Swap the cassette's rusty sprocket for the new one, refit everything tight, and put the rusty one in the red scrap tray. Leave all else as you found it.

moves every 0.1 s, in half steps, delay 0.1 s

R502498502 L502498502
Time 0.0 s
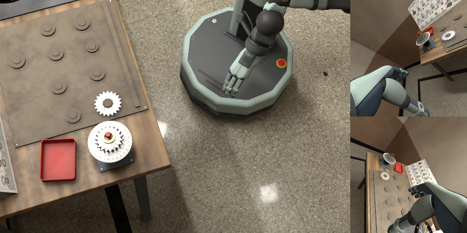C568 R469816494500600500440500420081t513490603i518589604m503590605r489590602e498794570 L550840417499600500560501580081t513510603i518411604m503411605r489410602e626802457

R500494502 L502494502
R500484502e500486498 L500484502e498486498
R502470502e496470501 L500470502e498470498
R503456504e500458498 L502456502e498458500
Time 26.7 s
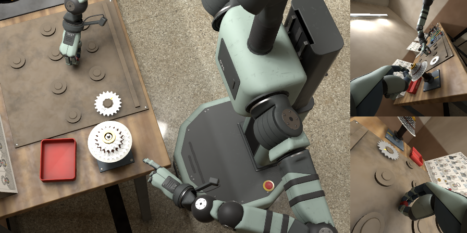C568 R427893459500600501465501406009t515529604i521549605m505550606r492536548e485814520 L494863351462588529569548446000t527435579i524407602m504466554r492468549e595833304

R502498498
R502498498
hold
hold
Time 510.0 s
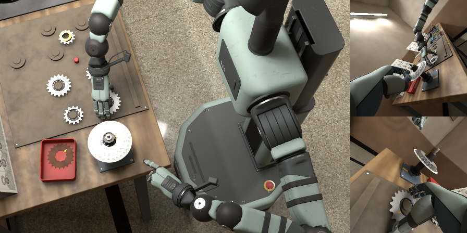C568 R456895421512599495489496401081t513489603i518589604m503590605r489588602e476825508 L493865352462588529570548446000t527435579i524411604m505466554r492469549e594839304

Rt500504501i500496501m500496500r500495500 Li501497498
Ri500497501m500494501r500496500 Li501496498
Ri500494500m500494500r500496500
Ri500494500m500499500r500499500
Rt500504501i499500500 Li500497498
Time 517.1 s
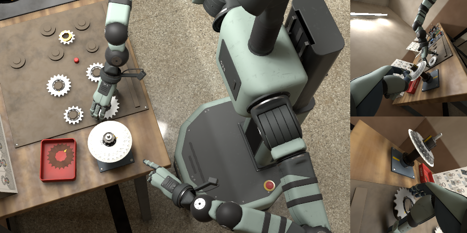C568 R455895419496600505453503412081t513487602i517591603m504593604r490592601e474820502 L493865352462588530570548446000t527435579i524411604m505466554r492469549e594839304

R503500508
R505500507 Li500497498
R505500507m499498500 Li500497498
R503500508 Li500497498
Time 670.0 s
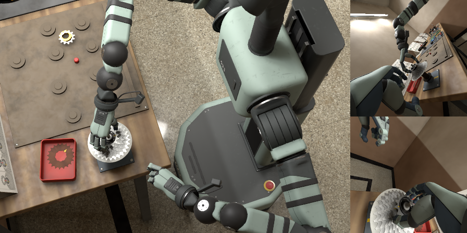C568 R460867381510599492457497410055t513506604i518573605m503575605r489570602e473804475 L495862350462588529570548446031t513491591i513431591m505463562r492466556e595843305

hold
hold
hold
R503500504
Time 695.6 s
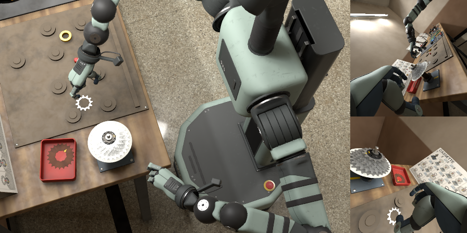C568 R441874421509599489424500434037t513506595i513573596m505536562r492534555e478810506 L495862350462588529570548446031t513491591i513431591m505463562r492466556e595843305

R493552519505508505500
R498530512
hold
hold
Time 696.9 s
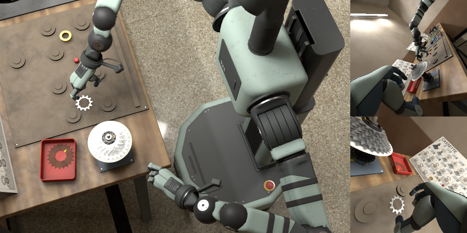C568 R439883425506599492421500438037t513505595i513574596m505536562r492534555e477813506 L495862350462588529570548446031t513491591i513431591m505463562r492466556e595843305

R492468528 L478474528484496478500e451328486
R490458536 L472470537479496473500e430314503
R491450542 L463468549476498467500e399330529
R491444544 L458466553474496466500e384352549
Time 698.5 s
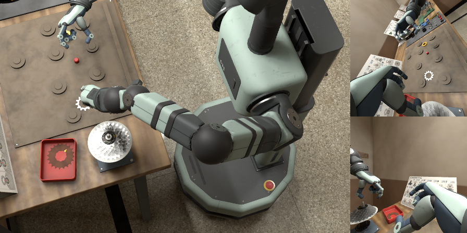C568 R437843445527537411420457458037t513505595i513574596m505536562r492534555e502831538 L449853406501600500583499444036t513494594i513427595m505463562r492466556e522785353

R507470505447496488500 L456570552
R507476503460496490500 L468586538
R508484499475498494500 L479592530
R506492497488500498500 L482594527
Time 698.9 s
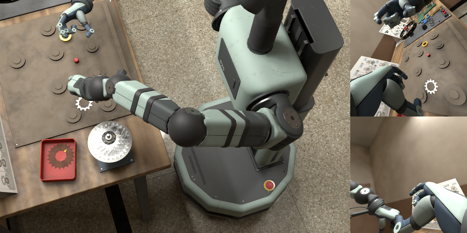C568 R438837447530503405418450472037t513505595i513574596m505536562r492534555e499834536 L440870416501600500583499444036t513494594i513427595m505463562r492466556e511797363

L483580523
L489562518
L494538511
L499516504
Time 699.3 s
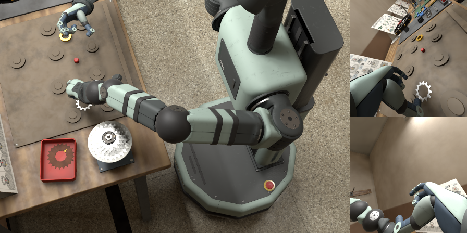C568 R438836447530500405417450474037t513505595i513574596m505536562r492534555e499835536 L436885421501600500583500444036t513494594i513427595m505463562r492466556e506805367

hold
hold
hold
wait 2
R506500497 L504496497
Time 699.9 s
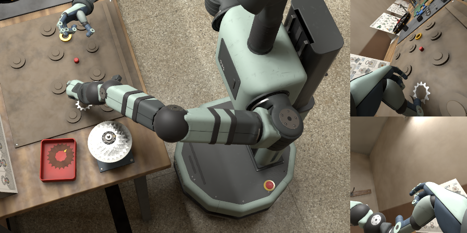C568 R438836447530500405417450474037t513505595i513574596m505536562r492534555e499835536 L435887422500600500583500444036t513494594i513427595m505463562r492466556e506807368

hold
L502498498
hold
hold
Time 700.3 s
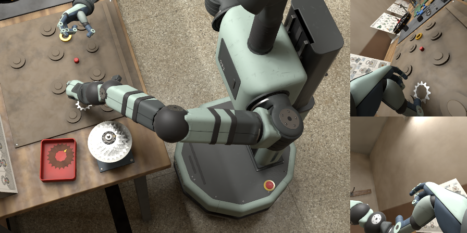C568 R438836447530500405417450474037t513505595i513574596m505536562r492534555e499835536 L435887422500600500583500444036t513494594i513427595m505463562r492466556e506807368

L504514497
L503528495
L501530496
L501524496500498500500
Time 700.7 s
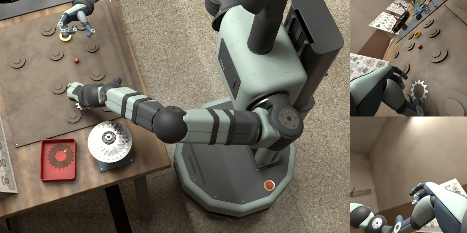C568 R438836447530500405417450474037t513505595i513574596m505536562r492534555e499835536 L435892421500600500582500443036t513494594i513427595m505463562r492466556e505810368

L502518498
L502514500
hold
hold
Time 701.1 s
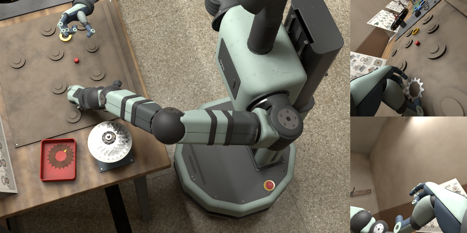C568 R438836447530500405417450474037t513505595i513574596m505536562r492534555e499835536 L435895421500600500583500444036t513494594i513427595m505463562r492466556e504812369

L504498497
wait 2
L502500498
L502504498
L502506498e496514501
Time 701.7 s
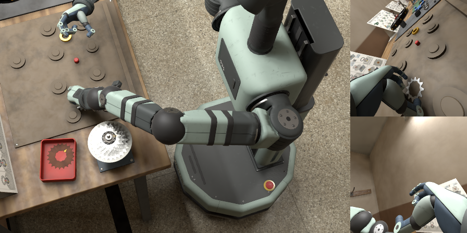C568 R438836447530500405417450474037t513505595i513574596m505536562r492534555e499835536 L435896421500600500583500444036t513494594i513427595m505463562r492466556e504812369

L502504498e498512498
L504502497e498508500
Le498506500
hold
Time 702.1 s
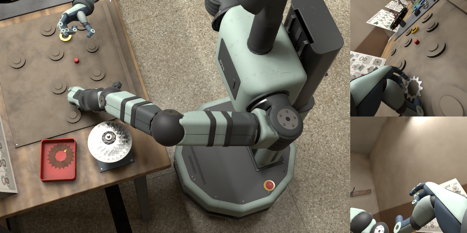C568 R438836447530500405417450474037t513505595i513574596m505536562r492534555e499835536 L435896421500600500583500444036t513494594i513427595m505463562r492466556e504813368

L502498500
hold
hold
L504500497
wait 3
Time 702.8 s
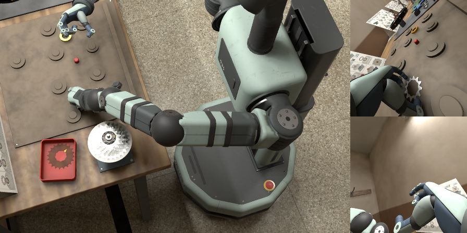C568 R438836447530500405417450474037t513505595i513574596m505536562r492534555e499835536 L435897421500600500583500444036t513494594i513427595m505463562r492466556e504814368

L502500500
L502502500
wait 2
L504502499t500499500i500501500
L504504499t500494500i500506499m500500499r500500499
Lt500486499i501514498m500500497r500500497
L504506497t501478496i503522494
Lt502478495i503520493m500500497
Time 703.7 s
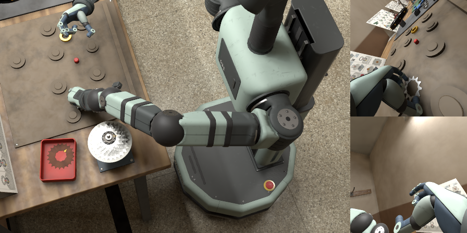C568 R438836447530500405417450474037t513505595i513574596m505536562r492534555e499835536 L435897421500600500583500444029t513489594i513433594m505463560r492466554e504814368

R502498498 Lt502481496i503517494m501500497r500500498
Lr500500498
Lt501483495i502516494m500500497r500500498
Lt501485496i502514495r500500498
Lt501486496i502513495m500500498r500500498
Lt501488497i502511496m500500498r500499498
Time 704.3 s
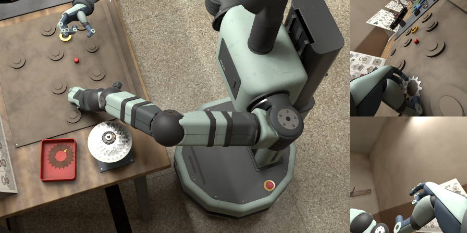C568 R438836447530500405417450474037t513505595i513574596m505536562r492534555e499835536 L435897421500600500583500444029t513489593i513433593m505463556r492466550e504814368

Lt500490498i501509497m500500498r500499498
L504502499t500491499i501507498m500499498r500499498
L504500499t500492499
Lt500493499i501506499r500499499
Li501506498
Li501505498
Lt501494498
Lt501494499
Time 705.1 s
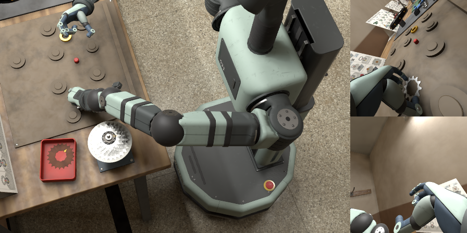C568 R438836447530500405417450474037t513505595i513574596m505536562r492534555e499835536 L435897421500600500583500444029t512489593i513433592m505462553r492464547e504814368

Lt501495499
L502494498t501493498i501507498
L502490498
L502488500t500493498
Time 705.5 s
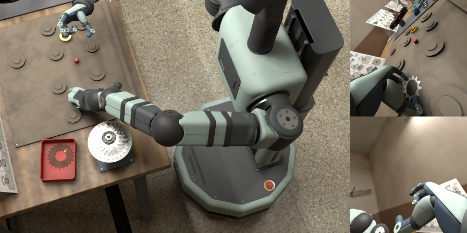C568 R438836447530500405417450474037t513505595i513574596m505536562r492534555e499835536 L435897421500600500583500444029t513489592i513433592m505462553r492464547e504814368

L504488499
hold
L502496498
hold
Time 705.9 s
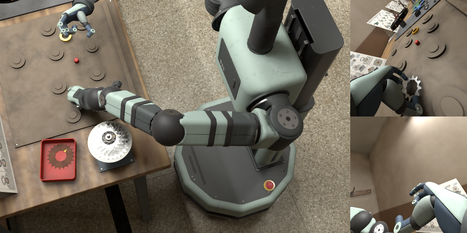C568 R438836447530500405417450474037t513505595i513574596m505536562r492534555e499835536 L435895421500600500583500444030t513489592i513432592m505462553r492464547e504813368

hold
R495510509496496499500 L504476499
R489522518491494497500 L504452499
R487528518489494496500 L502444500
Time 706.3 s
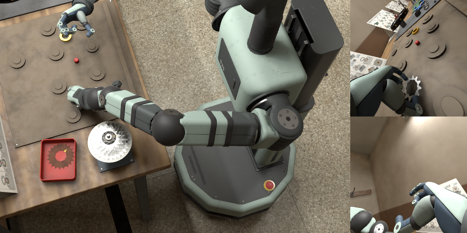C568 R437838448532497405418450473037t513505595i513574596m505536562r492534555e497836534 L435892421500600500583500444029t513489592i513432592m505462553r492464547e505809368

R487526518489492496500 L502446500
R485526519489492498500 L504446501
R485526519489494498500 L506448501502498500500
R487526518489494496500 L506462499510494496500
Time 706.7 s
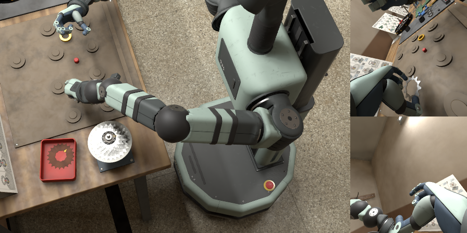C568 R433844453537489408418450473037t513505595i513574596m505536562r492534555e492843529 L435880421500600500583500444029t513489592i513432592m505462553r492464547e507802367

R489526518487494496500 L504478497517488493500
R487526518489494498500 L501486496523484490500
R488524516491494497500e490562461 L502484498526482488500
R495514509493496497500 L504484497526482488500
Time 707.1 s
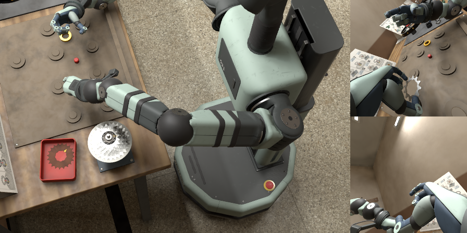C568 R430850458541481411418450473037t513505595i513574596m505536562r492534555e488854521 L436875421505599514588502453029t513489592i513432592m505462553r492464547e508803362

L506482497527480490500
L506482497529480489500
L506484497529480489500
L504484497528480487500
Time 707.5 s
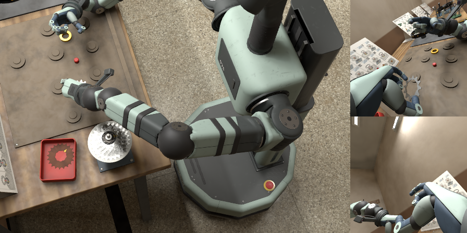C568 R429851459542478412417450473037t513505595i513574596m505536562r492534555e489856520 L436872422510593536594502467029t513489592i513432592m505462553r492464547e509806354

L504484497528480487500
L504484499529480489500
L506484499529480489500
L506484497526480488500
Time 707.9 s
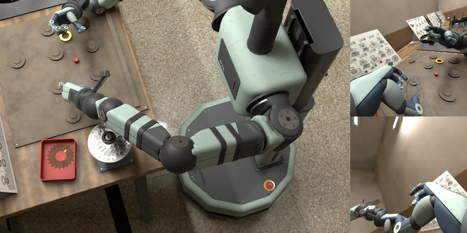C568 R429851459542478412417450473037t513505595i513574596m505536562r492534555e489856520 L436868423511582557598499482029t513489592i513432592m505462553r492464547e510810347

L508484499526480488500e504528473
L506484499529480489500
L506486499529480489500
L506484499529480489500
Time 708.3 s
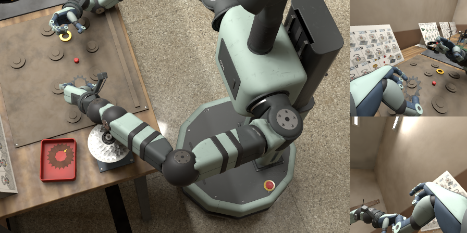C568 R429851459542478412417450473037t513505595i513574596m505536562r492534555e489856520 L437864423508567574600492497029t513489592i513432592m505462553r492464547e512816340

L508484501526482488500
L508486501528482487500
L506486501529480489500
L508486501529480489500
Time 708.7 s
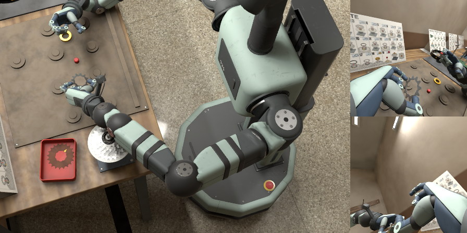C568 R429851459542478412417450473037t513505595i513574596m505536562r492534555e489856520 L438861424501549587598482509029t513489592i513432592m505462553r492464547e513821336

L508484501527480490500
L506486501526480488500t501492498i501508497
L506486501528480487500
L508486501529480489500
